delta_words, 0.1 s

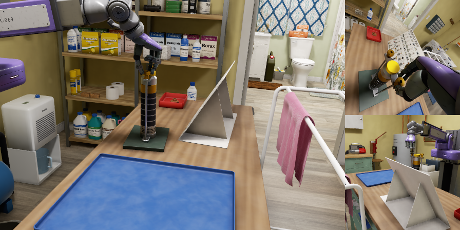R -79 218 1035, -1 100 0, 79 1 62, 20, tips 15 30 122, 23 65 123, 6 65 123, -8 30 72, -16 31 64. Base. Camera 503, 2 34 94, 100 -5 0

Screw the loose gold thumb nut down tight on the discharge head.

R down 1 cw 29 close 15t501513495i499495499m500493497r500499496l500499496 B500500500
